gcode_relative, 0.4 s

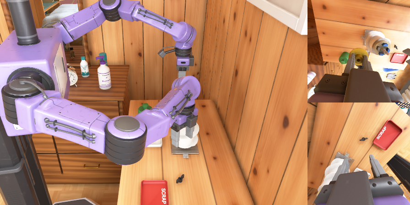R 533 -155 174, 0 0 -100, -86 -51 0, 64. L 595 95 276, 0 0 -100, -23 -97 0, 25. Camera 284 -879 795, 16 84 -52, 98 -19 0

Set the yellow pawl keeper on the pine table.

T1 G91 G1 X15.1 Y60.0 Z72.3 A-0.1 B-0.4 C-5.0 S67.9
T2 G91 G1 X-0.4 Y48.8 Z-88.7 A-0.3 B-0.1 C-14.1 S1.4
